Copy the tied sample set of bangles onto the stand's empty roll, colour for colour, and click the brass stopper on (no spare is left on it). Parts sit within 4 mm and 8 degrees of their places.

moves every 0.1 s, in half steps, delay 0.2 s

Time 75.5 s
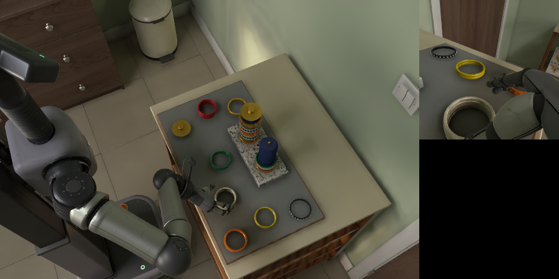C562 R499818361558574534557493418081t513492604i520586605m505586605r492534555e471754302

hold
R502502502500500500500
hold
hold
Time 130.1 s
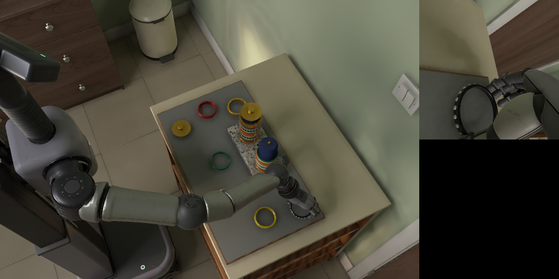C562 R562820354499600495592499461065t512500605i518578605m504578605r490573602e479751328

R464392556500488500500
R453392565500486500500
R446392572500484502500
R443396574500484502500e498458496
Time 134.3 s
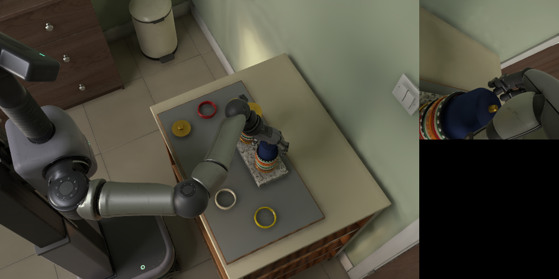C562 R536787393500600495598499480081t512493604i518587605m504587605r490586602e481735331

R446474458517518488500e490500428
R434496446522524482500
R430518444524528481500
R435530449526530479500
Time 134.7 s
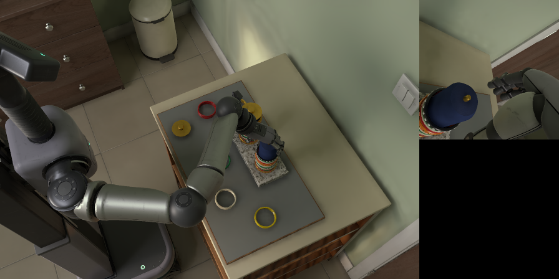C562 R530779388505600501596496474081t512492604i518586605m504587605r490587602e480731324

R441540455528530481500
R446546460528530481500
R448548462526530481500
R450550462526530479500
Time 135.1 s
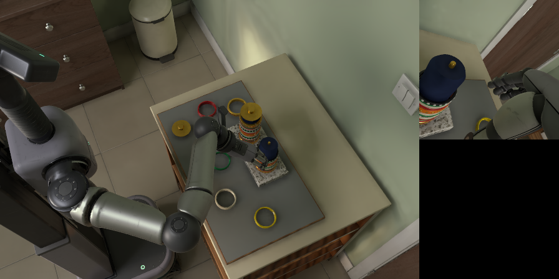C562 R520784380518597515590490457081t512492604i518586605m504587605r490587602e477734310

R450550462526530479500
R450550462528530479500
R448552462528530479500e483544474
R446558462528530479500
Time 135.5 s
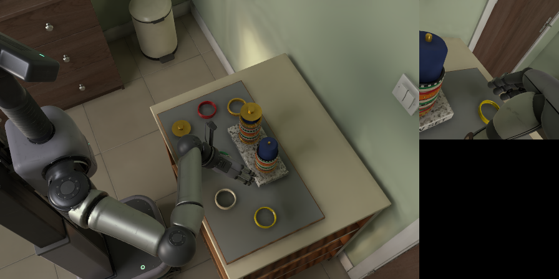C562 R512792373533591525579488440081t512492604i518586605m504587605r490587602e474739304

R442562457526530479500
R441570455526528481500
R439578453522524484500
R446578458515518488500
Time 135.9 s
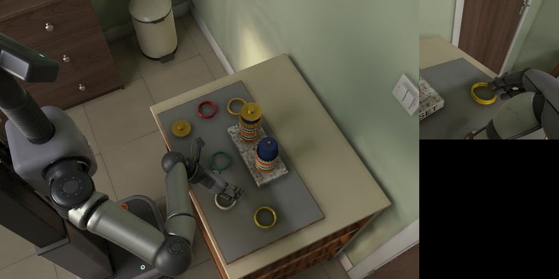C562 R504802366549581532566490425081t512492604i518586605m504587605r490587602e471747300

R463568470509510493500
R480548484
R492526495
R496510500
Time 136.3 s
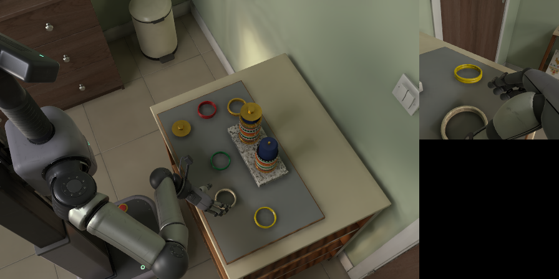C562 R496814360557574534558493419081t512492604i518586605m504587605r490587602e469754298

hold
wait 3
Ri500501500r500494501
Rt501499500i501502500m501501500r500469495
Rt501498499i502502499m501502500r501451477
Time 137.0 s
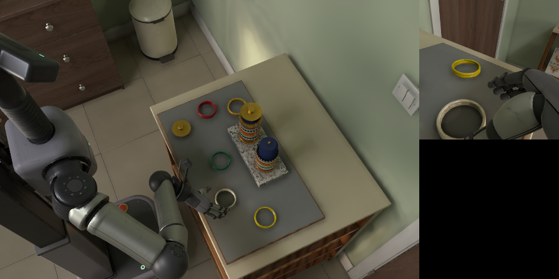C562 R495817359557574534558493419081t512492604i518586605m504587605r490587602e468755298

Rm501503500r502455456
Rm501502500
Rr501493476
hold
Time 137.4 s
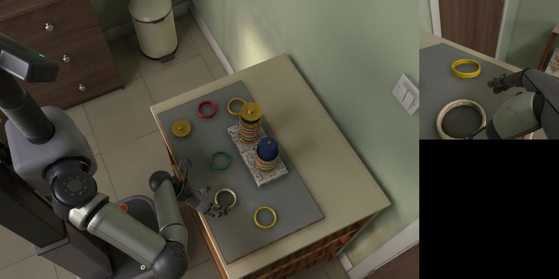C562 R495817359557574534558493419081t513490603i519587605m505588605r490540582e468755298

Rr500500495
hold
Rt500499500
hold
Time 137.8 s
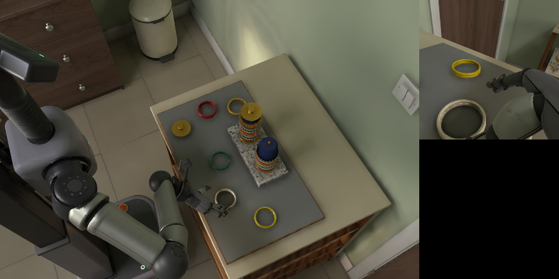C562 R495817359557574534558493419081t513490603i520586605m505589605r492533557e468755298

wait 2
R511514509t500503501i500501500m500497500
R522528517
R532538522e507522525
R532538522
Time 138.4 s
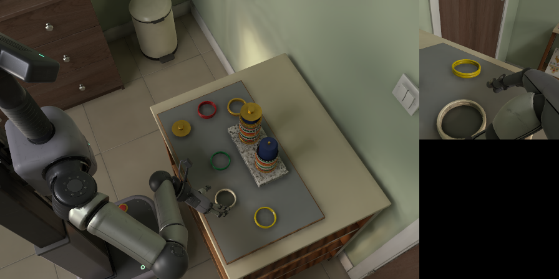C562 R496817359557574534558493419081t513490603i520586605m505589605r492533555e469756299

R523528515
hold
hold
R498500502
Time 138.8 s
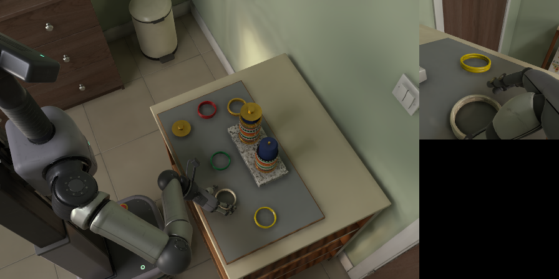C562 R501823363557574534557493418081t513492604i520586605m505587605r492533555e470759303

hold
hold
Rt500507500i500493500m500492500
Ri500490500m500489500
Rm500495500
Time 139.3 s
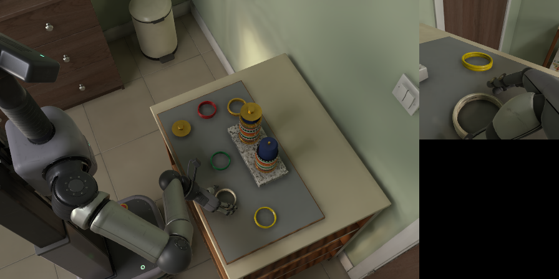C562 R501824363557574534558493419081t513492604i520586605m505586605r492533555e470759303

Rt500505500m500496500
Rt500505501m500498500
Rt500508501i500498501m500495500r500500498
hold
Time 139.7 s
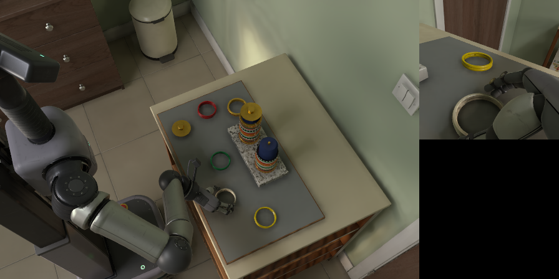C562 R501824363557575534558493419065t513500604i520576605m505578605r492533555e470759303

R500496500i500499500r500500497
R502484502m500495500
R504466504t499505500r500500498
R511438513500498500500r500500498
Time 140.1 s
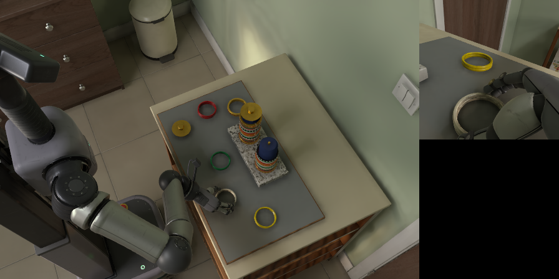C562 R501824363557575534558493419062t513502605i520575606m505578605r492533553e470759303

R523410525500494500500
R536390534500488500500
R546380541500482500500r500501499
R551378546500478500500e502450486
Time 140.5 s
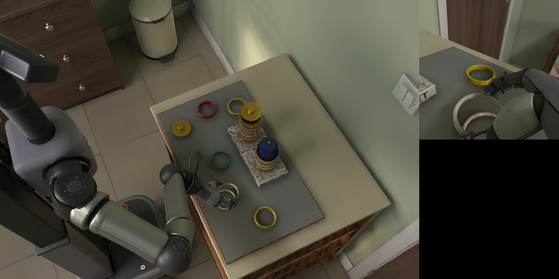C562 R504813365557575535559493420062t513502605i520575605m505578605r492533551e471755302

R555380548500476498500e501452488
R559386551500474498500
R563394553500474498500
R565410553500476500500
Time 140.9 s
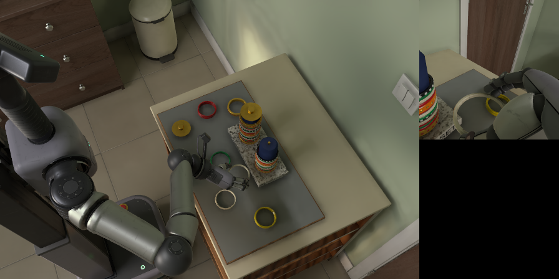C562 R513793373552574542569493428062t513502605i520575605m505578605r492534550e471746300

R565428553500480500500
R564452555500482500500
R564476555500486498500
R560498555500488498500
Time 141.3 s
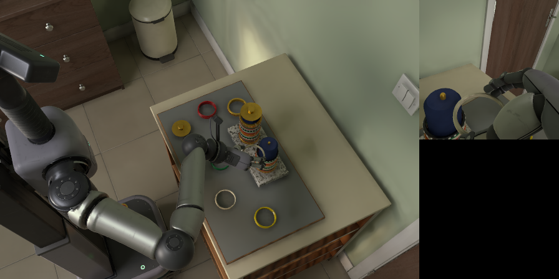C562 R524779382546575548578493437062t513502605i520575605m505578605r492534550e473739302

R553516548
R536520536e512514534
R520514520500498500500
hold
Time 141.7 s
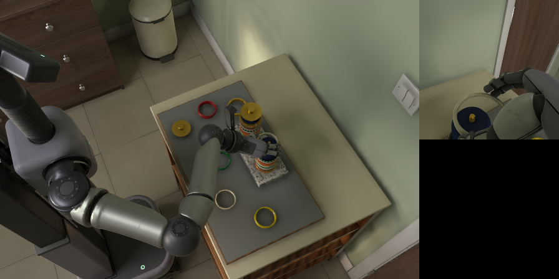C562 R534779391543574551582493443062t513502605i520575605m505578605r492534550e476738309

hold
hold
R496508502
R494518501
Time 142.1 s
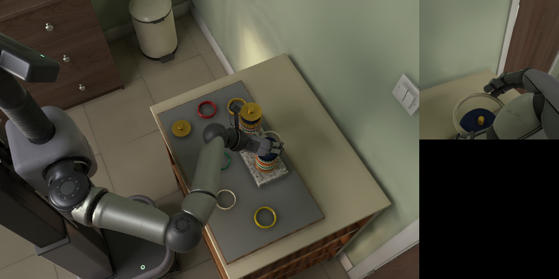C562 R536780392542574552582493443062t513502605i520575605m505578605r492534550e477739312

R494526501
R496532500t501505500r500501499
R496544502
R498556502
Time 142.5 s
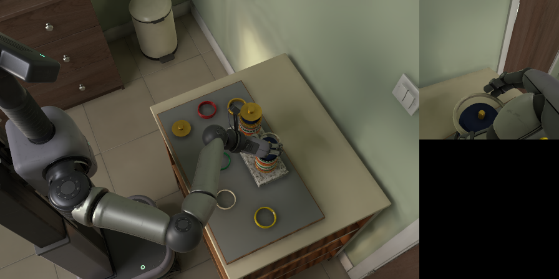C562 R535783392542574552582493443062t513502605i520575605m505578605r492534550e477740312

R498558502
R498554502
R498536502
hold
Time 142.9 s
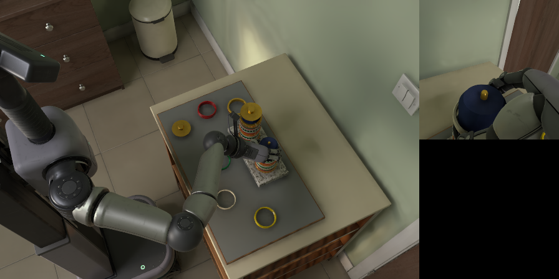C562 R535792392542574552582493443062t514502604i520575605m505578605r492535549e477743313

hold
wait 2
R498496500t500502500m500497500
R498494502t499500500m500499500
Rt500499500i500502500m500502500
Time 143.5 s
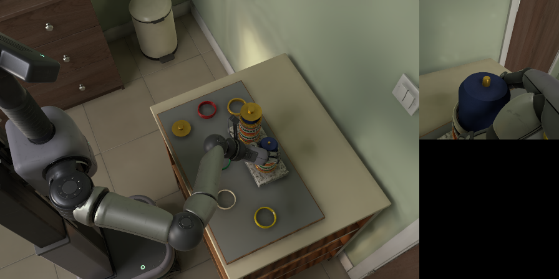C562 R535796392542574552582493443062t514502604i520575605m505578605r492535549e478745314

R496492500t500497500i500503500m500503500
R483488486t500496500i500505500m500504500e492500477
R469480472t500492500i500509500m500508500r500499502e486498460
R450480462500496500500i500508500m500505500r500499504
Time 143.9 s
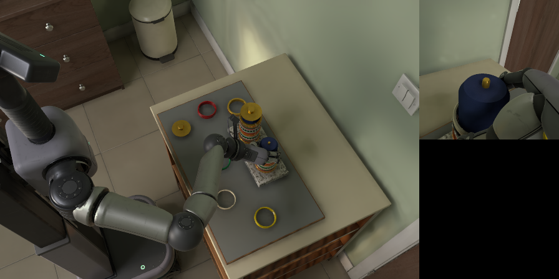C562 R535795392542574552582493443067t513500604i520577606m505581605r492535549e478745314

R436480461500494500500r500499504
R424490474500490500500t499499500r500499504
R418502493500488500500
R416518517500484500500r500500502
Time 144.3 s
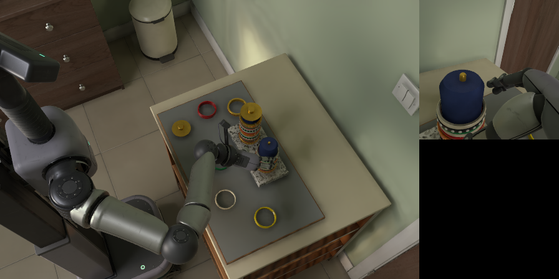C562 R527792386541574553583493445081t513492604i520586605m505586606r492534553e475744306

R413532539500480500500
R415540561500474500500
R417544579500470500500e515534544
R425542596500468500500
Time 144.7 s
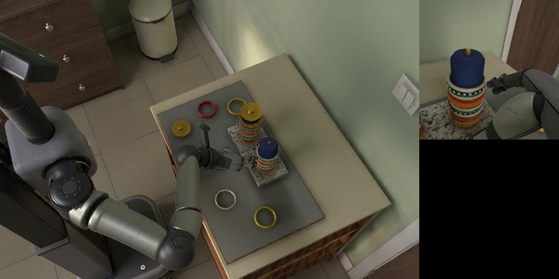C562 R513795389536574556588493453081t513492604i520586605m505586605r492534555e473745303

R434542609500466502500
R442540620500464500500
R448540625500464500500
R450538627500466500500e510532596
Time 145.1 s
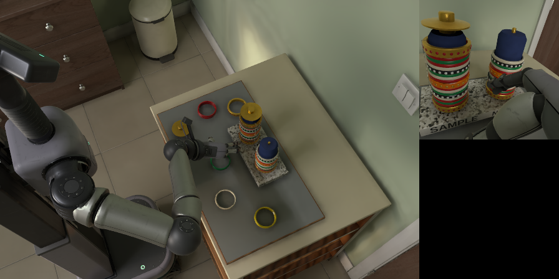C562 R500803405525574562595493470081t513492604i520586605m505586605r492534555e476750313

R450540625500470500500
R450542625502474500500
R453542619502480500500
R461542600
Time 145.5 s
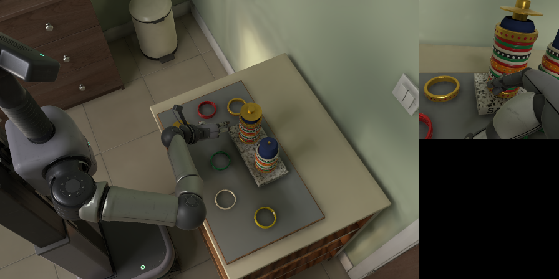C562 R492810426513574566599493489081t513492604i520586605m505586605r492534555e479755329

R474536576500494500500
R485524545
hold
hold
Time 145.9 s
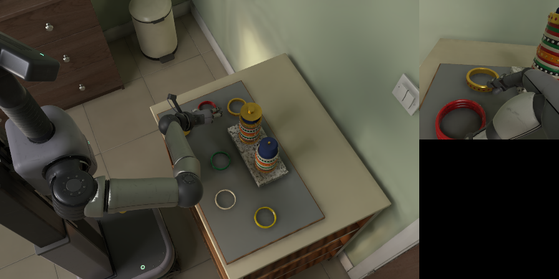C562 R486817443508574567600493496081t513492604i520586605m505586605r492534555e476760345

hold
hold
R501508510e495512506
R502518518
R503526525
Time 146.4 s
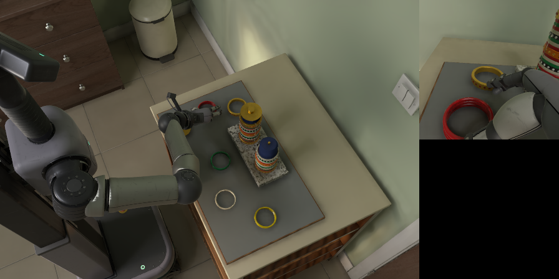C562 R485818444508574567600493496081t513492604i520586605m505586605r492534555e475761348

R503524525
R500518516
hold
hold
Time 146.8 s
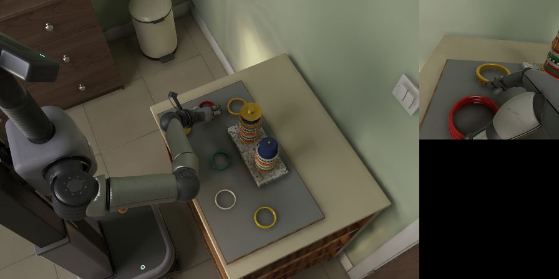C562 R486821448508574567600493496081t513492604i520586605m505586605r492534555e474764351

hold
Rt500505500i500497500m500496500
Rt500506500i500490500m500490500
hold
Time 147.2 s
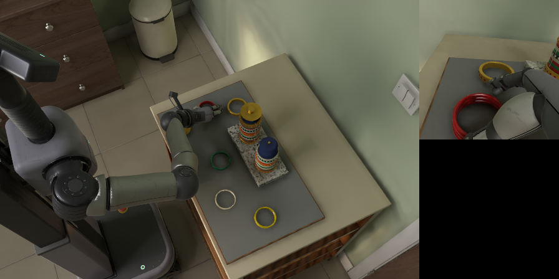C562 R486823448508574567600493496081t513492604i520586605m505586605r492534555e473765352

Rt500505500i500497500m500496500
Rt500502501
Rt500507501i500499500m500497500r500500499
Rt500507501i500497500r500500497
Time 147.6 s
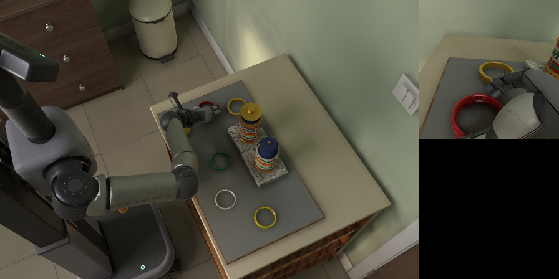C562 R486823448508574567600493496066t513499604i520578606m505578606r492534555e473765352

hold
R500494500t500505500
R503478492r500500498
R506458481r500500498
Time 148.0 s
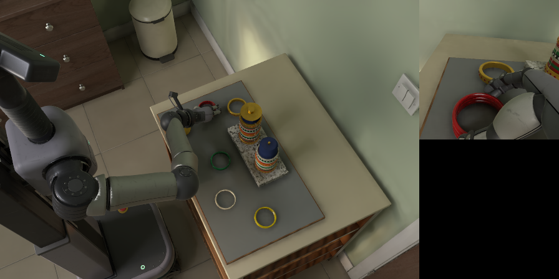C562 R486823448508574567600493496062t513502605i520576606m505578606r492534553e473765352

R513434457500504500500
R520420432498508500500
R526414410498516500500r500501499e525452416
R529414399500520500500e518458407
